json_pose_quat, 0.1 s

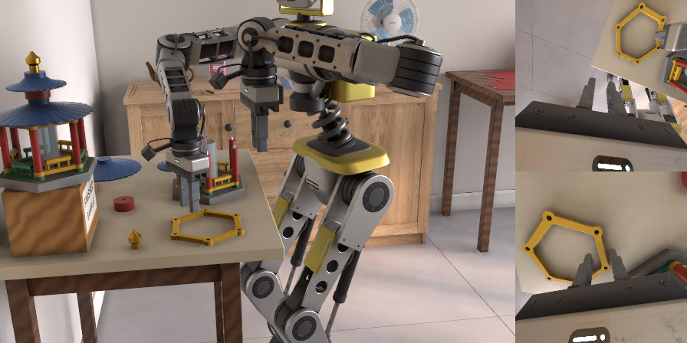R 409 123 838, 0 0 -100, 19 -98 0, 30. L 321 310 1013, 0 0 -100, -17 -98 0, 22. Base. Camera 825 1357 1358, -41 -85 -33, -90 44 -2
{"right": {"position": [0.409, 0.123, 0.838], "rotation": [0.001, 0.996, 0.094, 0.000], "gripper": 0.030}, "left": {"position": [0.321, 0.310, 1.013], "rotation": [0.002, -0.996, 0.088, 0.000], "gripper": 0.022}, "base": [0.000, 0.000, 0.000]}

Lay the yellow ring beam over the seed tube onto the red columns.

{"right": {"position": [0.410, 0.123, 0.832]}, "left": {"position": [0.320, 0.310, 1.014]}}
